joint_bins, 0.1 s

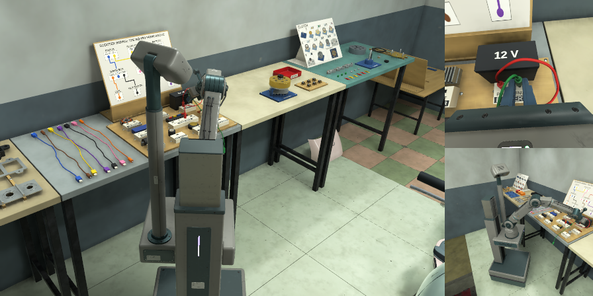R joints 8 38 11 75 37 38 -67, 778 92 919, 53 47 -71, 67 -74 1, 12. Torso joints 347. Base. Camera -1247 -33 1808, 86 -2 -50, 0 -100 4

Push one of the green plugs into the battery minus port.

128 128 128 128 128 128 128 0 128 128 128 128
